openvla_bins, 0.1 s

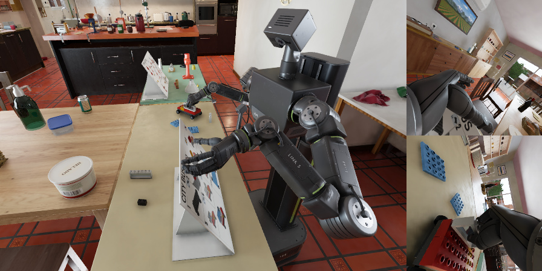R -90 -188 1355, -49 50 72, -74 20 -64, 0, tips 11 32 103, 19 39 104, 6 43 104, -9 36 47, -18 35 43. L -31 41 536, -94 6 33, 25 -54 80, 81, tips 13 10 103, 18 -89 104, 3 -89 105, -11 -90 102, -24 -88 86. Base. Camera 1425, -1 -83 -55

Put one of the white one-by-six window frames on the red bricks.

128 128 128 128 128 128 0 128 128 128 128 129 128 128 128 128 128 128 128 128 128 128 128 128 128 128 128 128 255 128 128 128 128 128 128 128 128 128 128 128 128 128 128 128 128 128 128
